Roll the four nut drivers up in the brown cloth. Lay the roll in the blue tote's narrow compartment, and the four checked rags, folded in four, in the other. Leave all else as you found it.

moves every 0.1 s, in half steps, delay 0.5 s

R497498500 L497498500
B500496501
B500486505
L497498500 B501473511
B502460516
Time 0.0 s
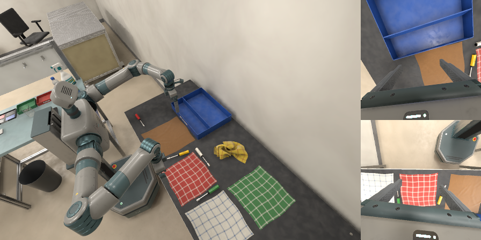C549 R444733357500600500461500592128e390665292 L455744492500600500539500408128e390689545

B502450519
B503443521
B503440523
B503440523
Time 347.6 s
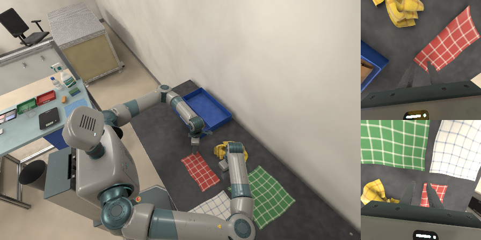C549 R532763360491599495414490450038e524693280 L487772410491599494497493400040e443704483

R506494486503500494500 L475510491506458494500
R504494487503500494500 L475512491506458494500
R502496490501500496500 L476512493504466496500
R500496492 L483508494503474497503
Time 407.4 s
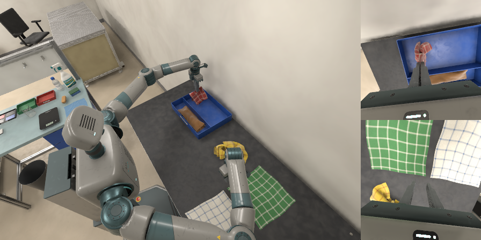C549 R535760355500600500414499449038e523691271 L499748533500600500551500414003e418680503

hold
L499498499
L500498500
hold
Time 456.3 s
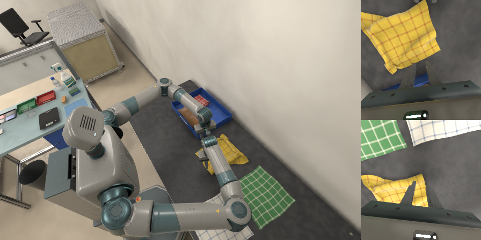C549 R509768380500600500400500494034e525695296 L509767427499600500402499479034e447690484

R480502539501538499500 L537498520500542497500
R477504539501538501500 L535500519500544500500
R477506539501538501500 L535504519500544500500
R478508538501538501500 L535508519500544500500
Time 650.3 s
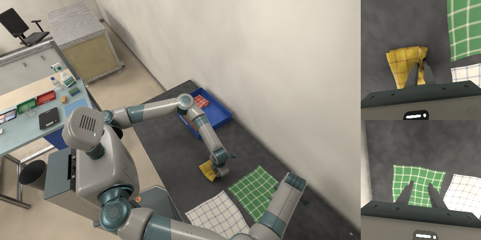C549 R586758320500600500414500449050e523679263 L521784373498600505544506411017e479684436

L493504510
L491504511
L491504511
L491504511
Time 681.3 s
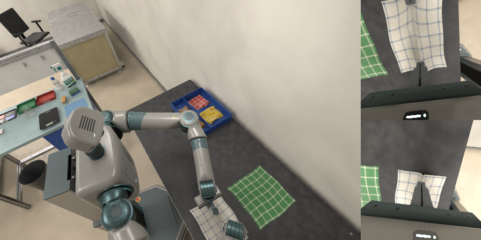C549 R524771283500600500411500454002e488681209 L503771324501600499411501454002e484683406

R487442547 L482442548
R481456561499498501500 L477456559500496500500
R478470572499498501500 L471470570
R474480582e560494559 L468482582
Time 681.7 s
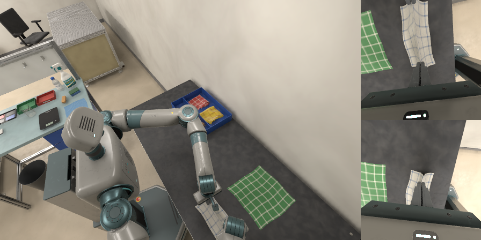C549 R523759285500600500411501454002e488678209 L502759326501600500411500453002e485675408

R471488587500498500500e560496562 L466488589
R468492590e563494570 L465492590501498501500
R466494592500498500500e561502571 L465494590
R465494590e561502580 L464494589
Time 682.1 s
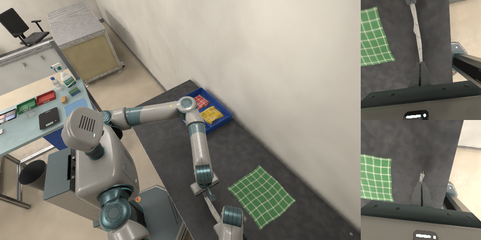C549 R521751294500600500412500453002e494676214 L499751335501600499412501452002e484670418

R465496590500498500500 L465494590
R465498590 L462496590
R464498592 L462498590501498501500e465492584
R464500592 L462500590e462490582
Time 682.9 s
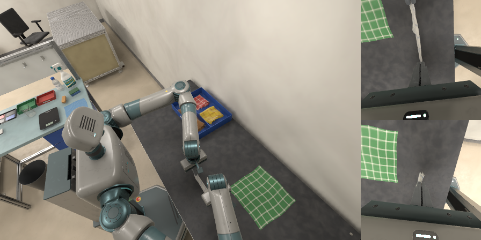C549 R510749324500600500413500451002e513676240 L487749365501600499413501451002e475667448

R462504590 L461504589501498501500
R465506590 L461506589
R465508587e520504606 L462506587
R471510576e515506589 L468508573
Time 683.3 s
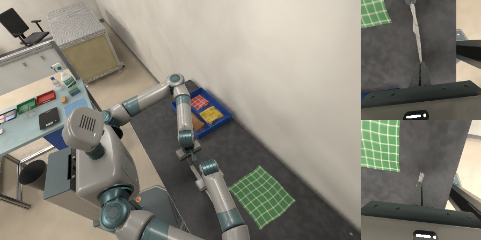C549 R504749339500600500413500450002e521677257 L481749380501600499413500450002e467666463

R477510559 L475510558
R485508534 L485508534
hold
hold
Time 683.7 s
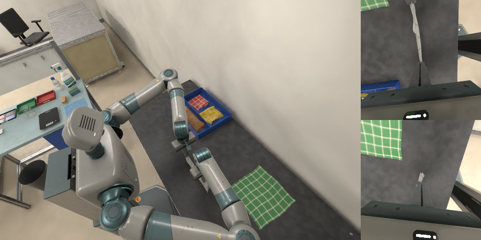C549 R498750355500600500414500450002e525679275 L475750395501600499414500449002e457667476

hold
hold
hold
R496506510 L494504511
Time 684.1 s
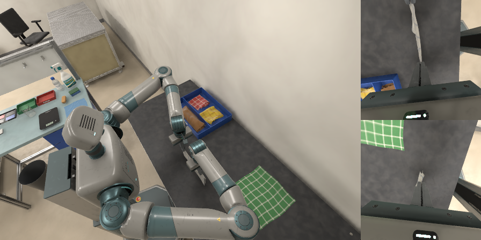C549 R495751363500600500414500450002e526679284 L472752403500600499414500449002e450668483

R493512518 L493510518
R493514521 L491514523
R493512518 L493512518
R500510511 L497510511
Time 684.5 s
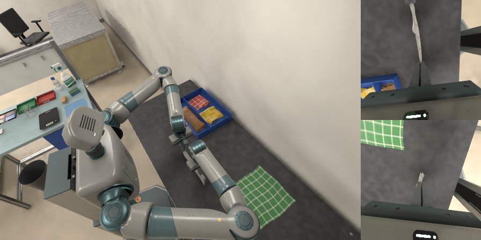C549 R495752362500600500414500450002e526679284 L472752403500600500414500449002e450668483

R503510506499498501500 L503510506500500503500
R510512504497498503500 L510512507499500504500
R515516507497500506500 L515516510497500506500
R522518512494500508500 L522518514494500508500
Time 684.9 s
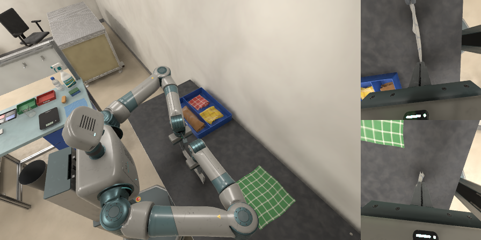C549 R494754366499600500414500450002e527681287 L471754406500600500414500449002e448669485

R527518516494500511500 L525518517494500511500e493510507
R531516517491500514500 L529516519491500514500e494510506
R532514519491500514500 L532514519493500515500
R534514517490500515500 L532514519491500517500
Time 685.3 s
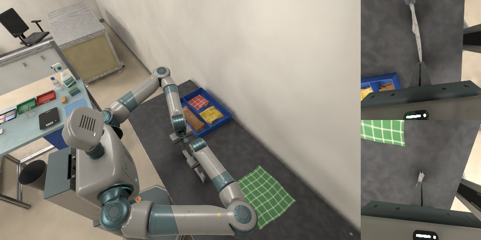C549 R496756367498600499414498449002e526682289 L472756407498600499414498449002e447671486

R531516517491500514500 L532516519493500515500
R532520516491500514500 L531520517491500514500
R530522516491500514500 L530522516491500514500
R528524514491500514500 L528524517491500514500
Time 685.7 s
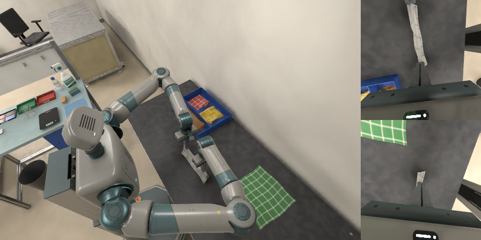C549 R502760371489599494415487450002e526684292 L478760411489599493414487450002e445673487

R528526514493500513500 L528526517491500514500
R528528514493500513500 L527528516493500513500
R527528513493500513500 L525528514493500513500
R524526513493500513500 L525526514493500513500
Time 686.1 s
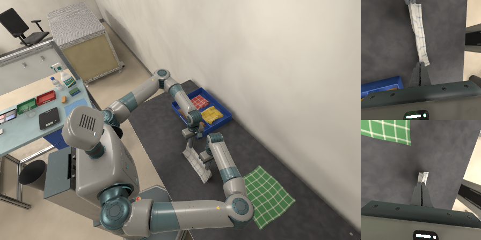C549 R506763373481597489416478450002e526687297 L483763414481598489416478451002e446676487

R522524512491500511500 L522524514493500513500
R522524512491500511500 L521524513494500511500
R521524510493500510500 L520524512496500513500
R518524510494500511500 L518524510494500511500
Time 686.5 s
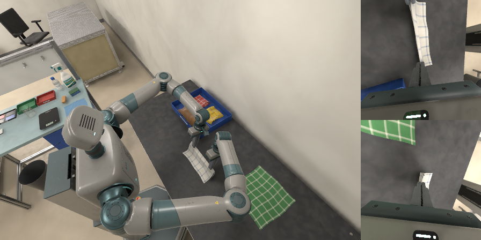C549 R511768377472595484418468452002e525691303 L488768417473595484418468452002e448681485

R520524509493500510500 L518522510494500511500
R518524507493498510500 L517522512494500511500
R517522509493498510500 L518522510496500510500
R517520509494500508500 L515522510496500510500
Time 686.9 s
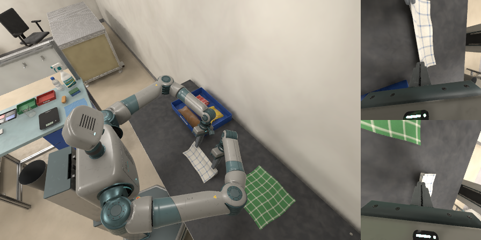C549 R516772379465591480421460454002e523695310 L492772419466592479421460454002e450686482

R515518507496500507500 L514520509497500508500
R514516506497500506500 L513514507497500506500
R511514503 L510512504499500504500
R508510503497500503500 L508510506499500504500
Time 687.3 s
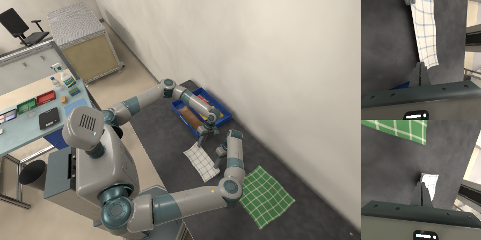C549 R519777381459588476424452455003e521698318 L496776421459588476424453456002e453690479

R504506501 L507508504
R503502500
hold
hold
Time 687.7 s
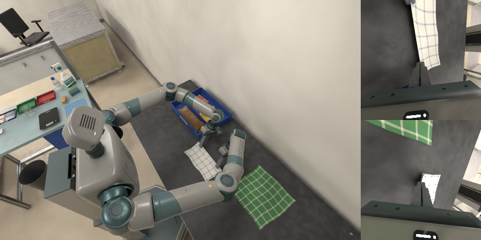C549 R522780383455586474426448456003e518700324 L498780423456586474426449457002e455694475

hold
hold
R497498497500500500510 L497498500500500500510
hold
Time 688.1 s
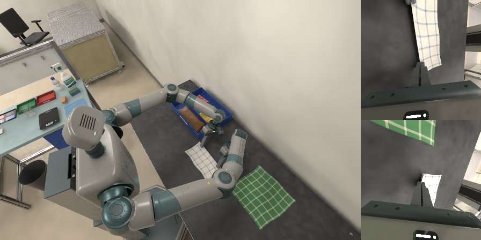C549 R523781383454585473427447457003e517701327 L499781423455585473427447457002e456695474

R497498497
hold
R499498499500500500506 L500496497500500500506
R500496500 L501496499e507496493
R503496500 L503496500
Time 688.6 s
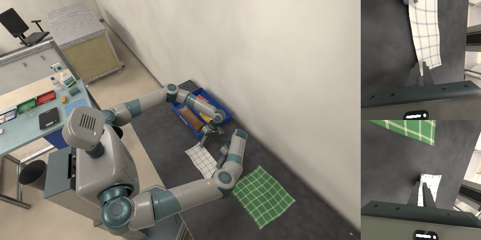C549 R523781383455585473427447457013e517701327 L499781424455585473427447457012e456695474

R504494501 L504494501
R504494501 L504494501
R506492503501500499500 L507492504501500499500
R511490506503500494504 L511490506501500496504
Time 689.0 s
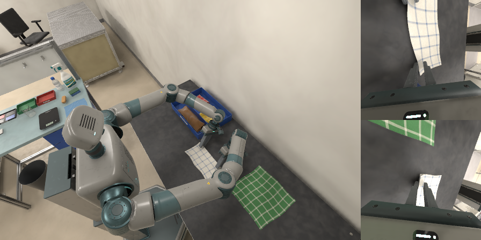C549 R523781383454585473427447457019e517701327 L499781423455585473427447457018e456695474

R517488509506500492500 L518486510504500493500
R521484510506500489500 L520482512506500492500
R522478512507500487500e506476500 L520480512507500490500
R525468506509500486505e511470486 L515476507513494487504
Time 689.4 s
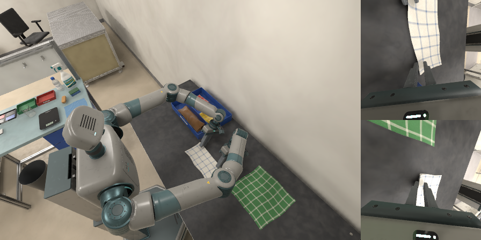C549 R524780384454585473427447457019e517701328 L500780424455585473427447457018e457694474

R531460495510500482500e519464465 L508472506519484485500
R534456478510500482500e522466445 L499470501521474485500
R536458465510500482500e523466438 L494472500524468488500
R534464458509500486504e520470444 L493476499521464490500
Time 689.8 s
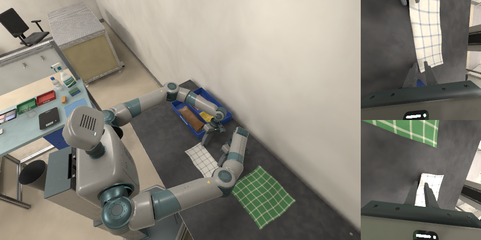C549 R527778386459588476424453455023e518698327 L504778426458588475425452455022e457691474

R534470455507500490500 L492482497520462495500
R536474451506500492500 L489486500517460495503
R537476447504500493500 L487488498517460495500e491476511
R539476442506500492504 L487488498516458496500e493476510
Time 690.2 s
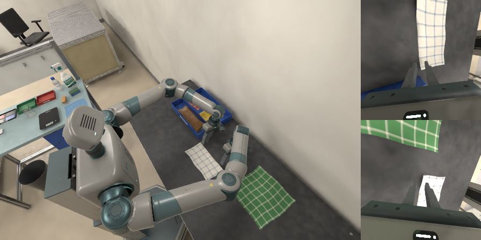C549 R533771384469593481419464453028e522692319 L505774427469593482428464441026e454685478

R540478441506500492500 L486492497514458495500
R543480438506500492500 L486494497513458496500
R549480438506500489500 L484496496511460494500
R552482436506500489504e502484442 L483498494509458494500
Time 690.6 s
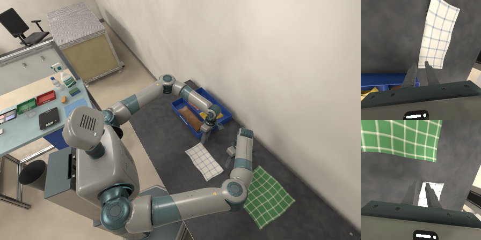C549 R540767376475596485418471452032e525687308 L503771427476596486442475422029e452680481

R553484434506500489500e499482439 L480502494510458493503
R553484431506500489500e499482442 L479502493507458493500
R555484430506500489500 L477504494507458493500
R556484429506500489504 L477504494507458493500
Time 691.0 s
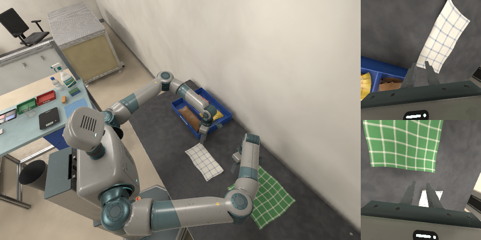C549 R548763366480597489416477451036e526685297 L501770427482598489463483409029e450677484

R557484427506500489500 L477506494509458494500
R557488427504500490500 L476506493509458494500
R557488424504500490500 L475508491506456494503
R559490423504500490504 L473510493506456494500
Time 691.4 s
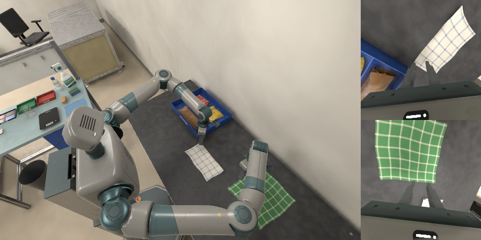C549 R557761355486599492415484450040e526682285 L498771426489599490487489402032e447675486

R560490422504500490500e492494457 L473514493506456494500
R560492422506500492500e492494460 L472516491506458494500
R562494420506500492500e493494467 L472518491504458493500e494508506
R556496426504500493503 L473518493503462494500e496514501
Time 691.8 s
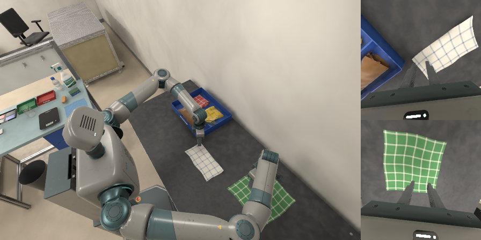C549 R568759342492600496414491449044e525681275 L494772425494600493512494401035e444675488

R545496440503500494500 L479512493503468494500e497512500
R529498458e497504491 L484508496503478497500e500512497
R513498479500500497500 Le503508497
R504498493
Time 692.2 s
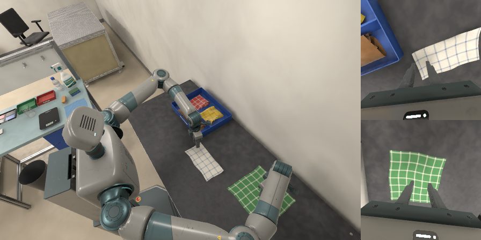C549 R579758329497600499414497449048e524680267 L490775423499600496537496407035e443677490

L497498500
hold
hold
hold
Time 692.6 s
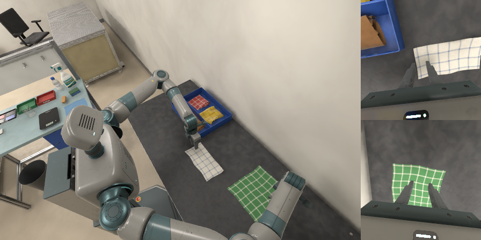C549 R585758320499600500414500449051e523680263 L487777422502600498551497414035e442678490

hold
L499500499
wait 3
L492512500499502499500
L486522503
L483530503
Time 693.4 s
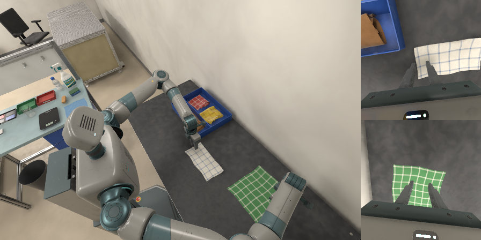C549 R586758320500600500414500449051e523680263 L487777422502600497551497414035e442679490

L489528503500502500500
L496524501
L497520500
hold
L497504500
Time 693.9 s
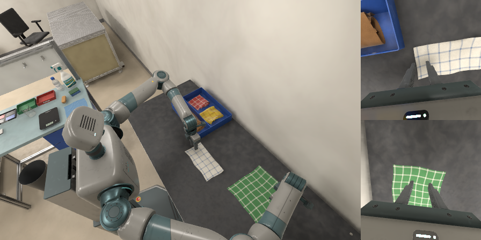C549 R586758320500600500414500449051e523680263 L486780422502600497550496413035e441681490

hold
hold
L497500500
L497502500
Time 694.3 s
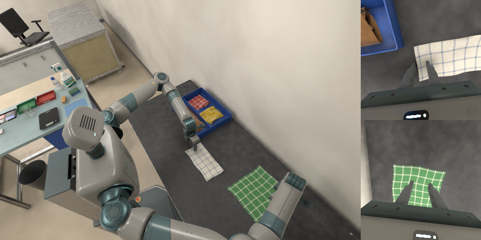C549 R586758320500600500414500449051e523680263 L485784422502600497549496413035e441683490

L497506500
hold
L497508500
L497506500
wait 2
L497504500
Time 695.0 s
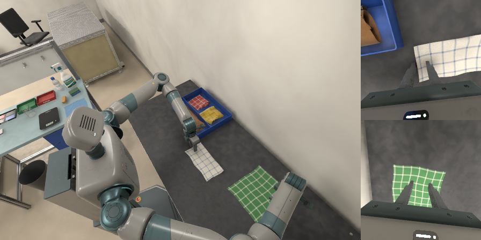C549 R586758320500600500414500449051e523679263 L485785422502600497549496413035e441684490

hold
L499504499500500500496
L500504497
L500506497500500500496
L501504496
L500504497501500501495
L500504494
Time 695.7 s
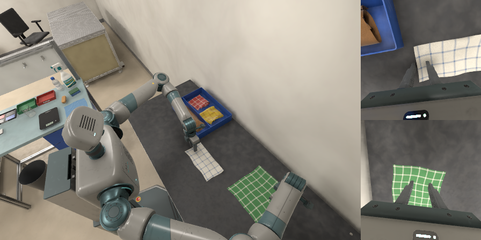C549 R586758320500600500414500449051e523680263 L485784422503600496549496413031e441684490

L501504493500500500494
L503504492
L503504492499500499494
L503504492
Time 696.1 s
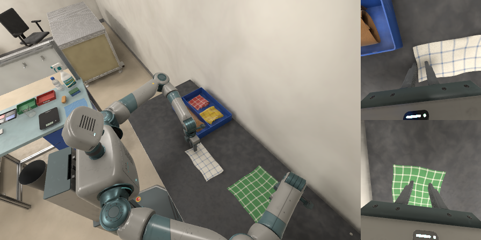C549 R586758320500600500414500449051e523680263 L486784422502600496549496413023e441684490

L503504492499500499495
L504504490
L503504492499500499496
L502504490
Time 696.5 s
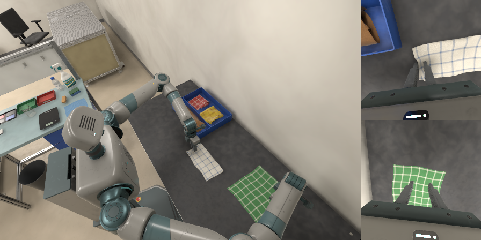C549 R586758321500600500414500449051e523680263 L486784421502600496549496413015e442684489

L501506493497500497500
L503504494496500499495
hold
L501504499
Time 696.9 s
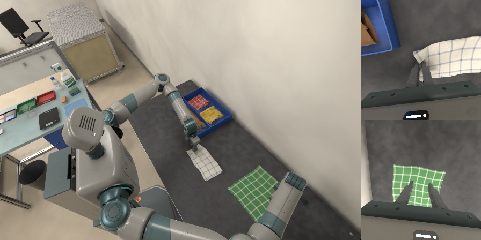C549 R586758320500600500414500449051e523680263 L487784420503600496549495413006e443684489

hold
hold
hold
hold
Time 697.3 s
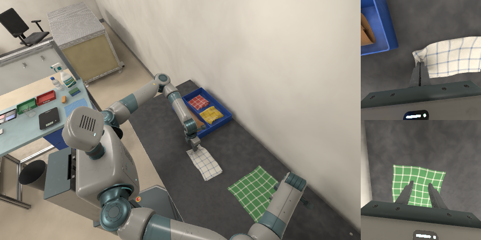C549 R586758320500600500414500449051e523680263 L487784419503600494549493413002e443685489

L500500497501500499500
L501494496
L503484494503500500500
L504474493504500501500
L504466490506500503500
L506464486507500504500
L507462482508500506500
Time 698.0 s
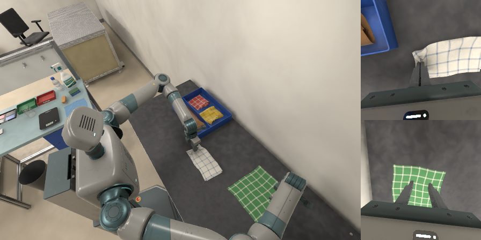C549 R586758320500600500414500449051e523680263 L487784419503600494549494413002e443684488

L510462479508500506500
L513462476511500506500
L514466472511500506500
L515470466513500507500
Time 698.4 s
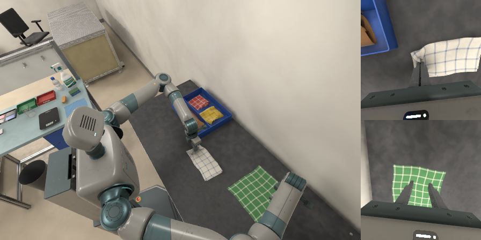C549 R586758320500600500414500449051e523679263 L489780417502600497549496413002e446681487

Re501504507 L517476463513500507500e556478440
L519478462514500509500
L520484461514500509500
L522484459515500507500
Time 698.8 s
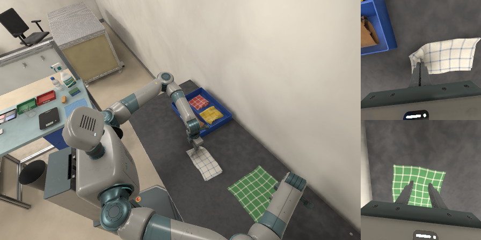C549 R586758320500600500414500449051e523679263 L491774414499600502550503413002e453677481

L523490458515500507500
L523494458515500507500
L522498459515500507500
L520502458515500507500
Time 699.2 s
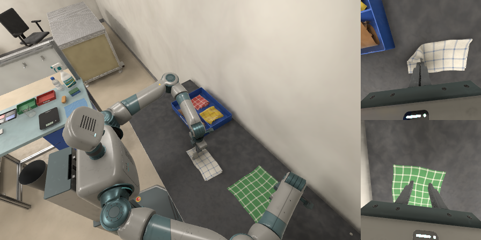C549 R586758320500600500414500449051e523680263 L495770407493599511549513414002e462674470

L522504459515500507500
L522506459515500507500
L522508459517500509500
L520508461515502507500
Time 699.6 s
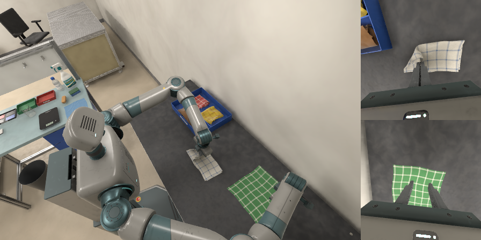C549 R586758320500600500414500449051e523680263 L499768400489598519548522415002e471673457

L520510461515502507500
L517510466513502507500e522518420
L515512469513500507500e518520424
L513512473511500506500e514518431
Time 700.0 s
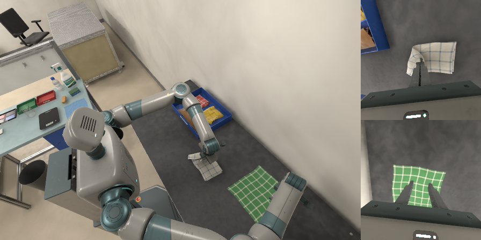C549 R586758320500600500414500449051e523680263 L503770392483594529547534418002e478675443

L514512475511502506500e512522429
L514512475510502504500
L513516473508502506500
L512514475507502504500
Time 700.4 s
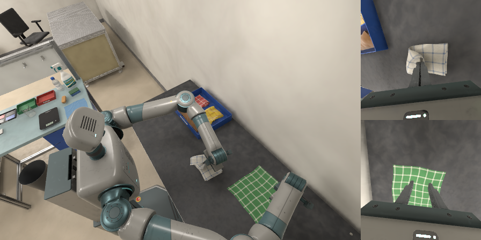C549 R586758320500600500414500449051e523679263 L507771386479591536545542421002e482678429

L512514475507502504500
L512514478506502503500
L510514479504500501500
L510512482504500501500
